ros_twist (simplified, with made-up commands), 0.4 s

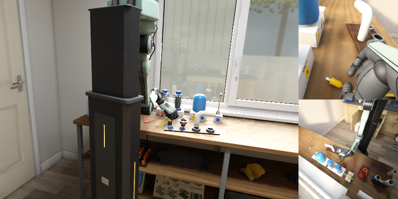R 635 63 25, 40 1 -92, -8 -100 -5, 6, tips 22 38 128, 24 74 129, 8 53 89, -13 48 79. Base. Camera -767 -609 542, 82 53 -23, 55 -84 4

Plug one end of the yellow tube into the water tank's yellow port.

twist: {linear: {x: 0.013, y: 0.008, z: -0.016}, angular: {x: 0.15, y: -0.05, z: 0.58}}
gripper: {position: 0.006}
thumb: {thumb_x: 0.000, thumb_y: -0.003, thumb_z: 0.002}
index: {index_x: 0.000, index_y: 0.000, index_z: 0.003}
middle: {middle_x: -0.001, middle_y: 0.000, middle_z: 0.004}
ring: {ring_x: 0.000, ring_y: 0.000, ring_z: 0.000}
cmd_vel: {linear: {x: 0.000, y: 0.000}, angular: {z: 0.000}}
